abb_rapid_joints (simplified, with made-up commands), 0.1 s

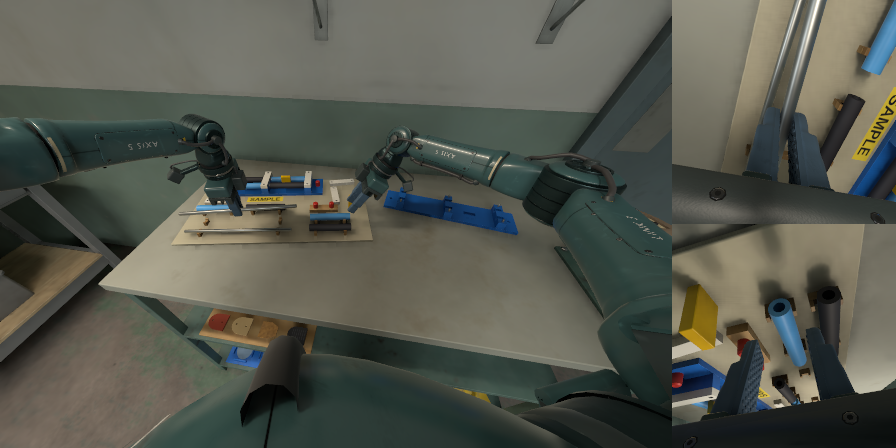R joints 81 38 -86 68 -71 66 126, 592 -162 877, 10 51 -85, -98 20 1, 37. L joints 103 21 -117 66 -74 69 -54, 603 145 897, 13 -1 -99, 99 -9 13, 9. Torso joints 340. Base. Head -12 44. Camera 110 -16 1273, 71 -14 -69, -20 -98 0
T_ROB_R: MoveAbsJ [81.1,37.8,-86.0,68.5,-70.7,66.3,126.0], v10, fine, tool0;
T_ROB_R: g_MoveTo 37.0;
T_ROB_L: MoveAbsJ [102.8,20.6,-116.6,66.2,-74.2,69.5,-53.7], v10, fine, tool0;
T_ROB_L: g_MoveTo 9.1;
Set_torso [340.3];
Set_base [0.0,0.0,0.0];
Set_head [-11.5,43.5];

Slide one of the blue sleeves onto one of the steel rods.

T_ROB_R: MoveAbsJ [81.2,37.9,-86.0,68.6,-70.7,66.4,126.2], v10, fine, tool0;
T_ROB_L: MoveAbsJ [108.8,22.7,-118.4,78.9,-71.4,71.5,-41.1], v600, fine, tool0;
T_ROB_L: g_MoveTo 0.3;
Set_base [-0.1,0.1,0.0];
